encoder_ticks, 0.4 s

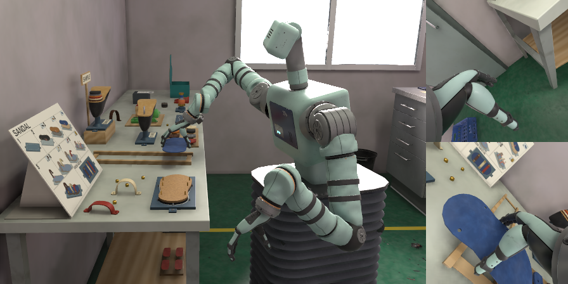R joints 49 110 -53 140 65 -64 104, 424 -364 70, 2 -1 -100, 96 -27 2, 81, tips 13 -14 102, 18 94 101, 3 93 103. L joints 6 19 26 137 79 -134 48, 367 359 -12, -13 0 -99, -99 0 13, 81, tips 13 10 103, 18 -89 104, 3 -90 105. Torso joints 167. Base. Camera 722 1275 548, -26 -93 -27, -96 26 1
2606,3303,1446,3638,2783,1316,3237,81,13,-14,102,18,94,101,3,93,103,2118,2263,2348,3610,2952,525,2591,81,13,10,103,18,-89,104,3,-90,105,167,0,0,2048

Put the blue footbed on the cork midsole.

2753,3059,1420,3662,2915,955,3413,81,12,-9,104,18,93,102,3,88,105,2118,2265,2349,3612,2956,523,2594,81,13,10,103,18,-89,104,3,-90,105,167,0,0,2048
